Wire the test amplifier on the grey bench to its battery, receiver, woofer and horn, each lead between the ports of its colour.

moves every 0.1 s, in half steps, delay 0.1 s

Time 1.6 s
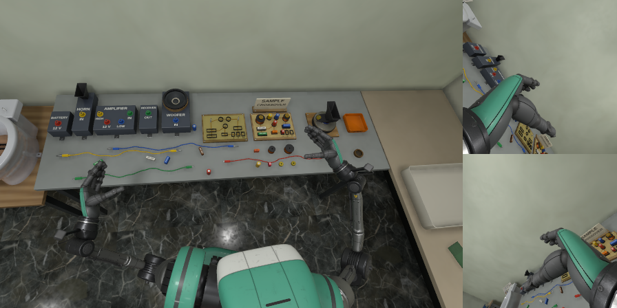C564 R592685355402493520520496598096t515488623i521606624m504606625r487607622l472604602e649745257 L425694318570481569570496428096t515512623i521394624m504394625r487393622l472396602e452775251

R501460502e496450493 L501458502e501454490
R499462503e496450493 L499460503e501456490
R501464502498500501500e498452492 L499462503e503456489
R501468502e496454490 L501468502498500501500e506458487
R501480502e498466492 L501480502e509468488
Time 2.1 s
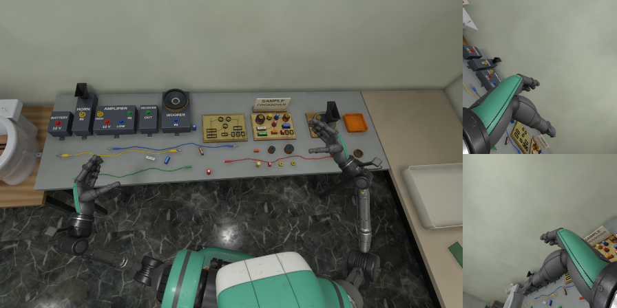C564 R592675355402492520520497598096t515488623i521606624m504606625r487607622l472604602e648732255 L425683319570481569570496428096t515512623i521394624m504394625r487393622l472396602e453763249

R499494503 Le505486492
hold
hold
hold
R502496499
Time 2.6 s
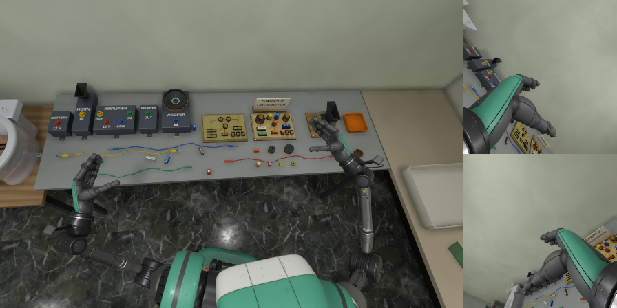C564 R592674356402492520520497598096t515488623i521606624m504606625r487607622l472604602e647728254 L425682319570482569570495428096t515512623i521394624m504394625r487393622l472396602e454759247

hold
Li499500500m500508500r500503501
Li497500500m500530494r500525500l501510505
Li495500500m501553474r501555484l504540505
Li495500500m502551453r502559458l507562483
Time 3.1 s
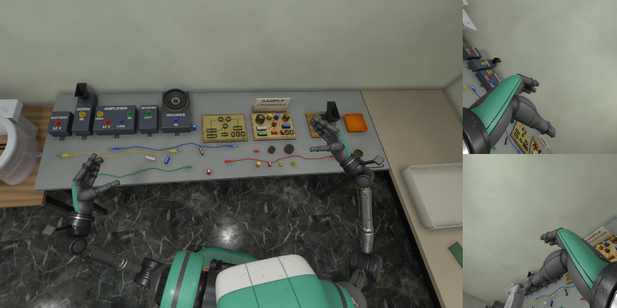C564 R592674356402492520520497598096t515488623i521606624m504606625r487607622l472604602e647728254 L425682319570482569570495428092t515512623i519394624m504415622r487410623l472402605e454759247

R499498498 Lm502530457r502538446l506552457
Lr502512462l503524456
Ll500502473
Ll500500493
Lr500500499l501500498
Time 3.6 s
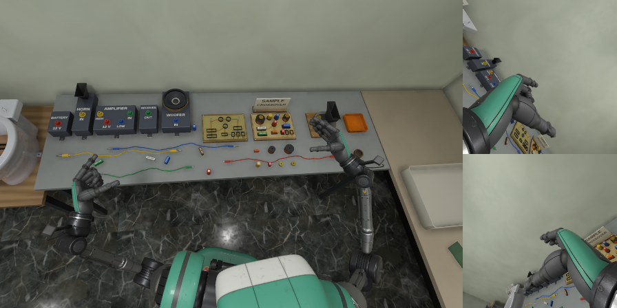C564 R592674356402492520520497598096t515488623i521606624m504606625r487607622l472604602e647728254 L425682319570482569570495428072t515512623i515395624m506457575r490460567l479462561e454759247

Ll501500498
Ll500500498
Ll500500499
Ri499500500m500496500 Ll500499500
Ri497500500m500476497r500484501l500495502
Ri496500500m501449480r500456492l502471507
Ri495500500m502445456r502438465l506442491
Rm502466457r503453448l507442463
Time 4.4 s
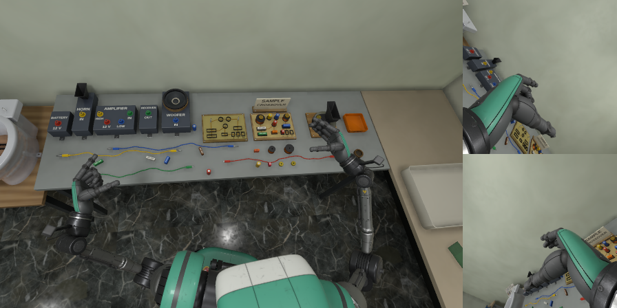C564 R592674356402492520520497598089t515488623i518605624m504579621r487587622l472595606e648728254 L425682319570482569570495428072t515512623i515395624m506457575r490460567l479461560e454759247

Rm501488474r502479458l505468455
Rm501497492l501493467
Rm500499495l500500489
Rr500500498l501500498
Rr500500498l500500498
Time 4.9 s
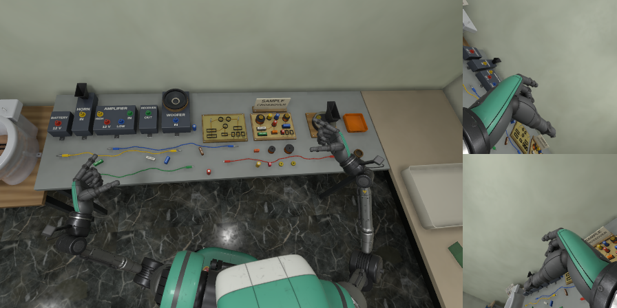C564 R592673356402492520520497598072t515488623i515605624m506543577r490540570l479539562e648728254 L425682319570482569570495428072t515512623i515395624m506457575r490460567l479461560e454759247

Rm500500499r500500498l500500498
Rr500500498l500500498
hold
R500498500498500504500r500501499
R501496497495498510500r500501499
R501492494489496521500e504502491
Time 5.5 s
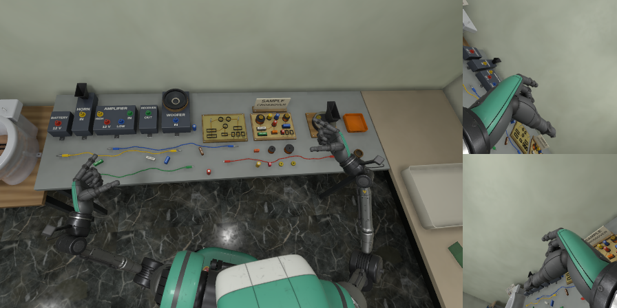C564 R592673356402491520520498598072t515488623i515605624m506543575r490540567l479539560e648728254 L425682319570482569570495428072t515512623i515395624m506457575r490460567l479461560e454759247

R502488492486496534500e506504487
R505484490482494547500e506508482
R512484488475490558500e505512481
R517482489468486569500e504512479
R525488491462484580500e505514474
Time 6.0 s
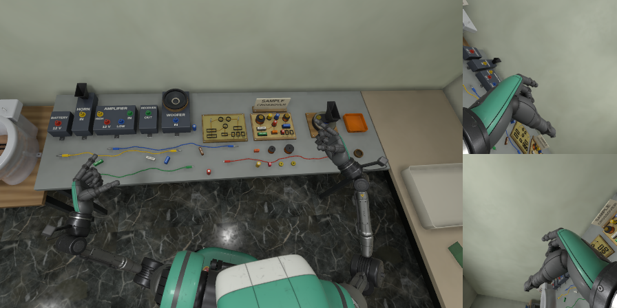C564 R594668353411458518510521597072t515488623i515605624m506543575r490540566l479539560e649730250 L425682319570482569570495428072t515512623i515395624m506457575r490460567l479461560e454759247

R535492495456482588500e505514471
R544502499450480599500e506514468
R551516503446478606500
R559534508443478613500
R561554512440478619500
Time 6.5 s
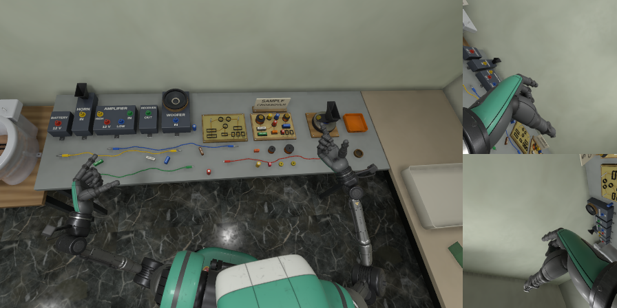C564 R607668354466413537461549578072t515488623i515605624m506543575r490540566l479539560e650733243 L425682319570482569569495428072t515512623i515395624m506457575r490460567l479461560e454759247

R559576513437478626500
R554598511436478629500
R545618505435484631500e504508457
R534636498434490633500e505504459
R520648487434496633500e506502461
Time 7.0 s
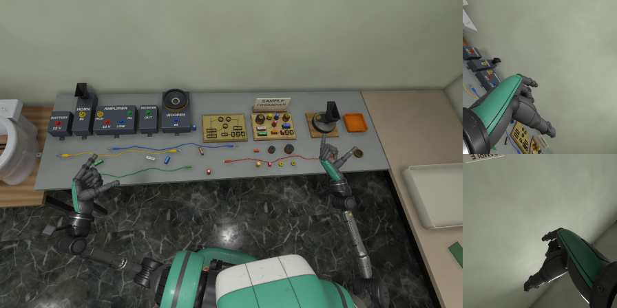C564 R624693358541456580413506548072t515488623i515605624m506543575r490540566l479539560e652736232 L425682319570482569570495428072t515512623i515395624m506457575r490460567l479461560e454759247

R510652475437504630500e503504463
R502650461437516626500e501504467
R497640450438526620500e496508470
R498622443442536608500e490516476
R502596442451542589500e485522483
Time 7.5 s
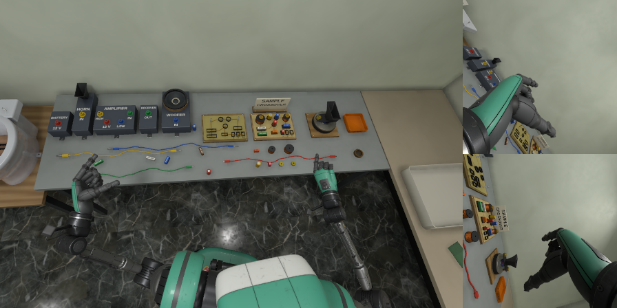C564 R625738347540563567456450574072t515488623i515605624m506543575r490540566l479539560e651738221 L425682319570482569570495428072t515512623i515395624m506457575r490460567l479461560e454759247

R508568448459542570500e480526491
R512546455467540553500e476528496
R516530462473536540500e476526499
R517522466478530530500e478524502
R515516472481524523500e480522503
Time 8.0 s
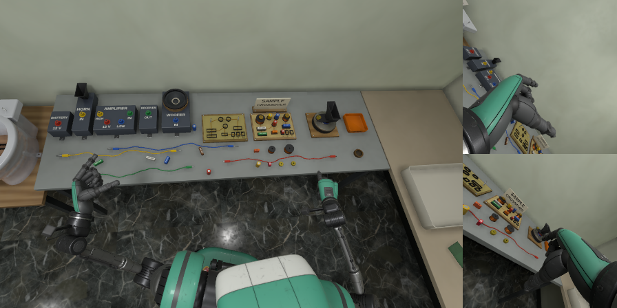C564 R628752334519592534506464593072t515488623i515605624m506543575r490540566l479539560e646744219 L425682319570482569570495428072t515512623i515395624m506457575r490460567l479461560e454759247

R510512478486518516500e483518503
R507506484490514511500e488510503
R504504491e494504501
hold
hold
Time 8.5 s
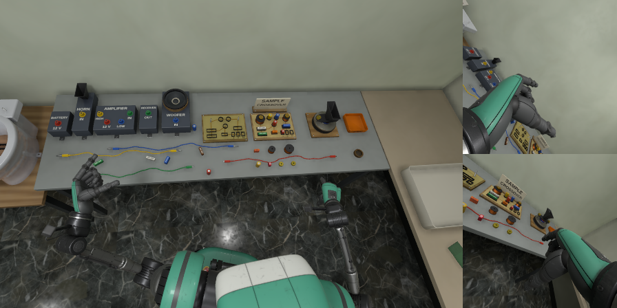C564 R629754330514596526518472594072t515488623i515605624m506543575r490540566l479539560e643747219 L425682319570482569570495428072t515512623i515395624m506457575r490460567l479461560e454759247

R501498502500500500500
hold
hold
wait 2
R500500500t500502501i500494502 L509508504499502506500t500498501i500506502
Rt500507502i500487502 L521520511498502513500t500493502i500513502
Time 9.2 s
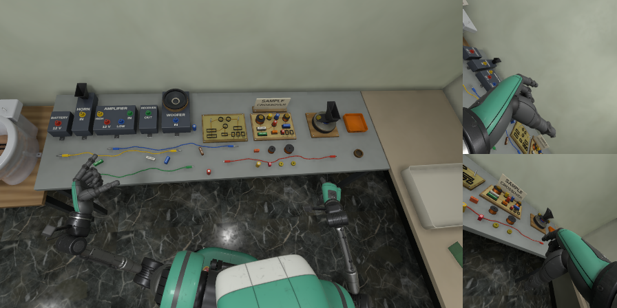C564 R629754330514596526518472594072t515488623i515605624m506543575r490540566l479539560e643747220 L425682319570482569570496428072t515512623i515395624m506457575r490460567l479461560e454759247

R500502500t500512501i500484501 L537534517496506524500t500488501i500516501
Rt500513501i500488500 L548544524496508531500t500487501i500512500
R500504500i500491500 L555550527493510535500i500509500
Ri500489500 L555552527493508537500i500511500
Ri500489500 L553552526493510537500i500511500
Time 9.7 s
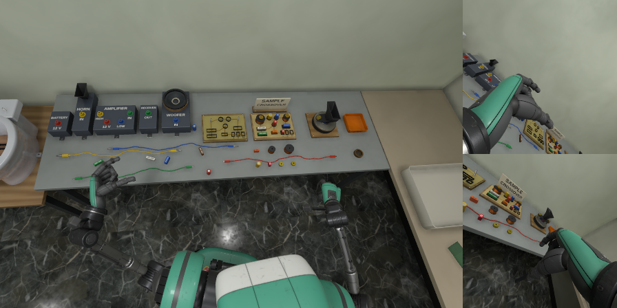C564 R629755330514596526518472594044t515504626i515583626m506543575r490540566l479539560e643747219 L438694325576505564564511424044t515496626i515417626m506457575r490460567l479461560e458762243

R501502497t500502498i500489500 L553550526493510537500t500498498i500511500
Rt500507499i500488500 L553548526494510539500t500493499i500512500
R500502500t500510500i500494500 L553548526494508539500t500490500i500506500
R500502500t500511500i500494500 L552548524493510537500t500489500i500506500
R500502500498500501500t500511500 L552546524493510537500t500489500
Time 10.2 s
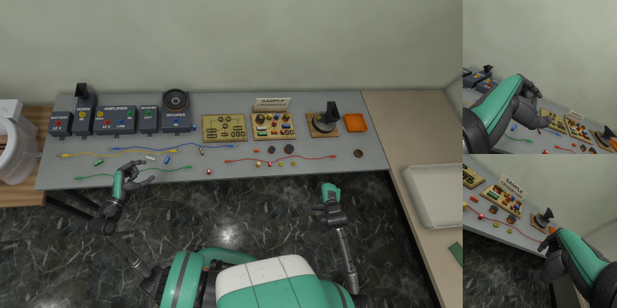C564 R629755330514596526518472594028t515513625i515569626m506543574r490540566l479539560e643747219 L452708332575535557551526418028t515487625i515431626m506457575r490460567l479461560e460762238

R500502500t500511500 L551544525493510537500t500489500
R500502500t500507500 L551544525494508536500t500493500
R500502500t500509498i501489497m500500499r500500499l500500499 L552544524494508536500t500491498i501511497m500500498r500500498l500500499
R500502500t500501500i500500499m500501500l500501500 L552546524494510539500t500498500i500500499m500499500r500500499
R500502500t500503499i500498499m500501500 L552546524494510539500t500496499i500503499
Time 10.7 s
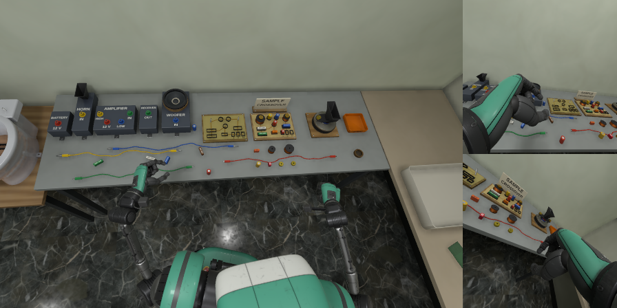C564 R629756330513596525518473594012t515526624i516562624m506543574r490540566l479539559e643747219 L464720337564559549535534413012t515474624i516438624m506457574r490460566l479461560e458761236

R500502500t501513497i502490497m500500498r500500498l500500498 L552546524493510537500t501487497i502509497m500500498r500500498l500500498
R500502500t502525492i503477491m500500497r500500497l501500497 L552546524494508536500t500499500i500498501m500501500r500500501l500501500
R500502500t500498501i499506501m500499501r500500501l500499500 L552546524494508536500i499494501l500500501
R500502500t499489503m500500502l500500502 L555548525494508536500i498491502
R500502500l500500502 L556548526493510537500
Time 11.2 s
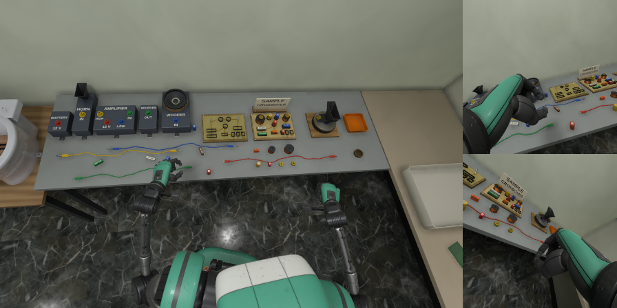C564 R629757330513596525518473594000t516535622i516557623m506544573r490540565l479539558e643747219 L477733343544580541515538409010t515472624i516436625m507457574r490460566l478461559e452759236

R500502500 L556550526494510539500m500499500
R500502500 L556550526495510538500
R500502500 L559552527494508536500e497496544
R500502500 L561554526494508536500e505498551
R500504500 L561554526494508536500
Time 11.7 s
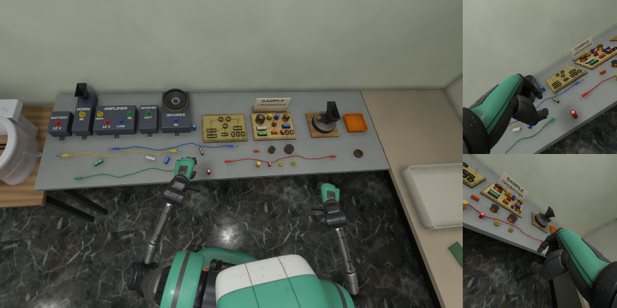C564 R629757330513596525518473594014t515526624i515566625m506544574r490540566l478539559e643747219 L492748350515593533493534406014t515473624i515434625m507456574r490460566l478461560e448757248

L559552527495508534500
L546542521495508526500
R500500500 L532528513496506517500
L515514505498502508500
L506504501
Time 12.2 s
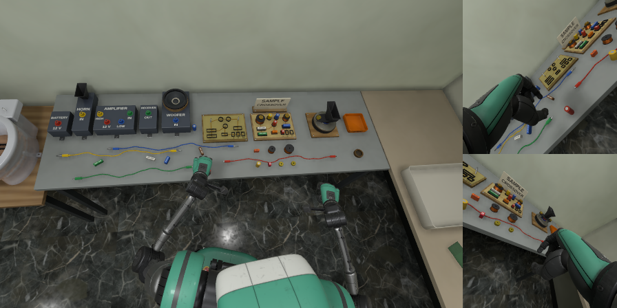C564 R629758330513596525518473594014t515526624i515566625m506544574r490540566l478539559e643748218 L502758355496596529482528406014t515473624i515434625m507456574r490460566l478461560e452756258

hold
hold
hold
B501504501
B502511504
B503520507
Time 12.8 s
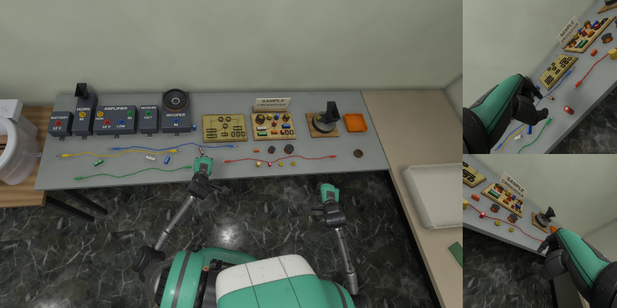C564 R628758330513596525518473594014t515526624i515566625m506544574r490540566l478539559e642748219 L502758355496596529482528406014t515473624i515434625m507456574r490460566l478461560e451756258

B503528510
B504536512
B506543514
B507549517
B507554519
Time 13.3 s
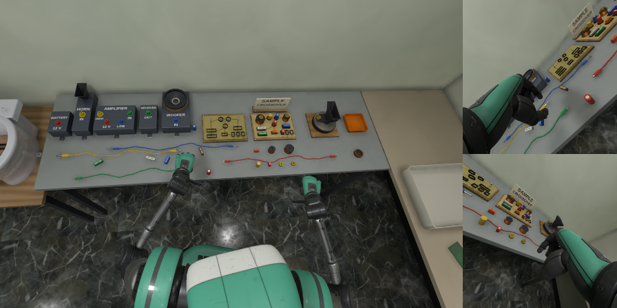C564 R607758339512596526514473595014t515526624i515566625m506544574r490540566l478539559e628748227 L479758358495596529486528405014t515473624i515434625m507456574r490460566l478461560e435756259

B507559521
B508564522
B509567523
B509569523
B509571524
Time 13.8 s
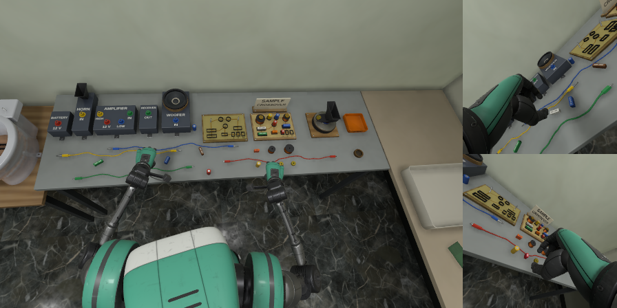C564 R567758354510596526507473596014t515526624i515566625m506544574r490540566l478539559e597748243 L438758363493596528493528404014t515473624i515434625m507456574r490460566l478461560e403756261

B508571524
B508570524
B508568523
B508565523
B508561521
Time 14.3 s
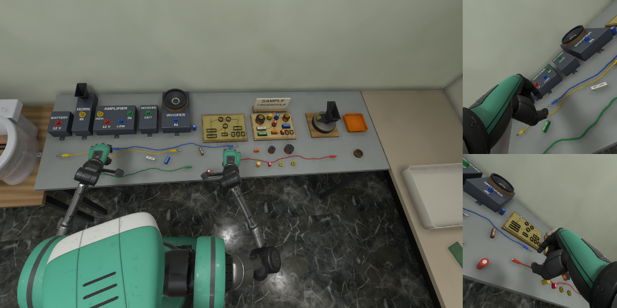C564 R516758367508596527498473596014t515526624i515566625m506544574r490540566l478539559e554748261 L387758364491596527502528404014t515473624i515434625m507456574r490460566l478461560e359756259

B508556519
B507551517
B506545516
B505538513
B504530510
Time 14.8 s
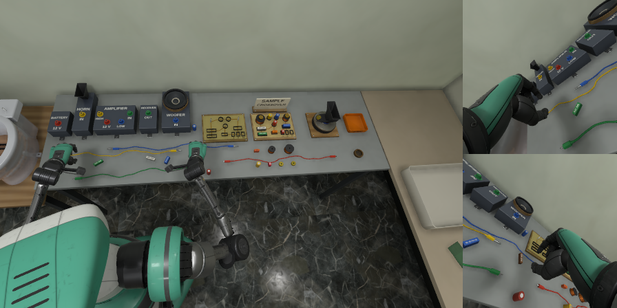C564 R483758373506596528492473596014t515526624i515566625m506544574r490540566l478539559e527748270 L354758363489596527508528404014t515473624i515434625m507456574r490460566l478461560e332756256

B503522508
B502514505
hold
hold
hold
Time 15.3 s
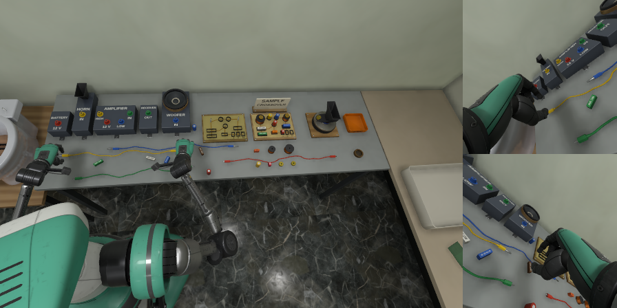C564 R474758374506596528490473596014t515526624i515566625m506544574r490540566l478539559e520748272 L346758362489596527510528404014t515473624i515434625m507456574r490460566l478461560e326756254

R502508499500500496500 L503506498498500504500
R499516498498500489500 L501516494496498509500
R496530498495502480500 L502532492490496518500
R498542497493502474500 L508544486486494523500
R500552496493502469500 L511552484485492528500
